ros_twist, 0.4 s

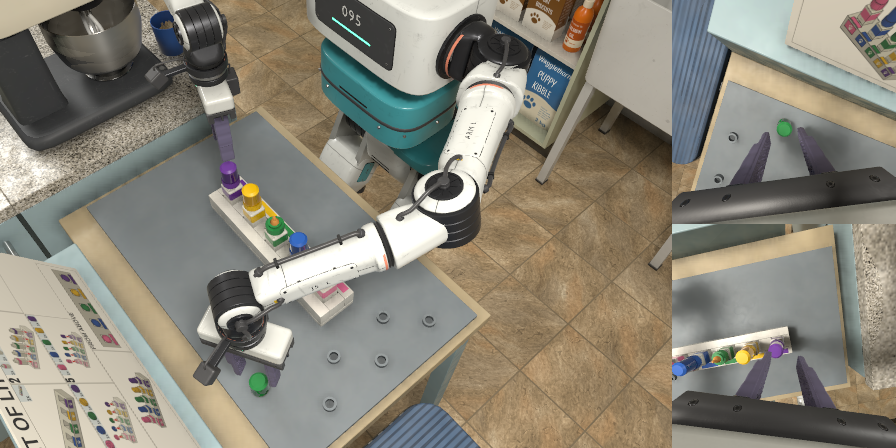R 401 -69 188, 0 0 -100, -34 -94 0, 46. L 602 288 79, -1 0 -100, 50 -87 0, 50. Base. Camera 745 640 1019, -38 -43 -82, -76 66 1

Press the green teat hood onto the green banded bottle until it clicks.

right_twist: {linear: {x: 0.000, y: 0.000, z: 0.000}, angular: {x: 0.00, y: 0.00, z: 0.00}}
right_gripper: {position: 0.046}
left_twist: {linear: {x: 0.003, y: 0.002, z: -0.005}, angular: {x: 0.00, y: 0.00, z: 0.00}}
left_gripper: {position: 0.050}
cmd_vel: {linear: {x: 0.000, y: 0.000}, angular: {z: 0.000}}
